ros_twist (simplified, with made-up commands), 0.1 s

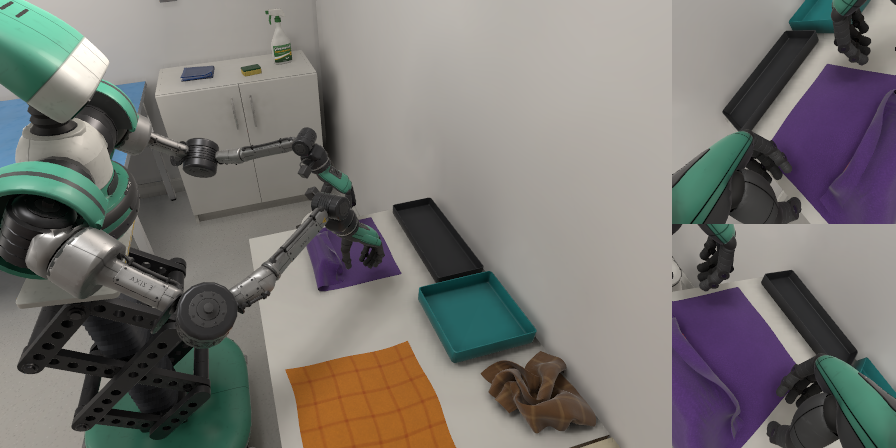R 594 -105 68, -16 -6 -99, 92 34 -17, 30, tips 15 25 125, 21 70 125, 4 69 126, -12 70 122, -28 71 109. L 594 117 65, -16 5 -99, -93 34 17, 30, tips 15 -25 124, 21 -69 125, 4 -69 125, -12 -69 121, -28 -72 109. Base. Camera 403 -846 802, 15 77 -63, 97 -24 -5

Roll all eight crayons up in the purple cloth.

right_twist: {linear: {x: 0.000, y: 0.000, z: 0.000}, angular: {x: 0.00, y: 0.00, z: 0.00}}
right_gripper: {position: 0.030}
right_thumb: {thumb_x: 0.000, thumb_y: 0.000, thumb_z: 0.000}
right_index: {index_x: 0.000, index_y: 0.000, index_z: 0.000}
right_middle: {middle_x: 0.000, middle_y: 0.000, middle_z: 0.000}
right_ring: {ring_x: 0.000, ring_y: 0.000, ring_z: 0.000}
right_little: {little_x: 0.000, little_y: 0.000, little_z: 0.000}
left_twist: {linear: {x: 0.000, y: 0.002, z: 0.005}, angular: {x: 0.00, y: 0.00, z: 0.00}}
left_gripper: {position: 0.030}
left_thumb: {thumb_x: 0.000, thumb_y: 0.000, thumb_z: 0.000}
left_index: {index_x: 0.000, index_y: 0.000, index_z: 0.000}
left_middle: {middle_x: 0.000, middle_y: 0.000, middle_z: 0.000}
left_ring: {ring_x: 0.000, ring_y: 0.000, ring_z: 0.000}
left_little: {little_x: 0.000, little_y: 0.000, little_z: 0.000}
cmd_vel: {linear: {x: 0.000, y: 0.000}, angular: {z: 0.00}}
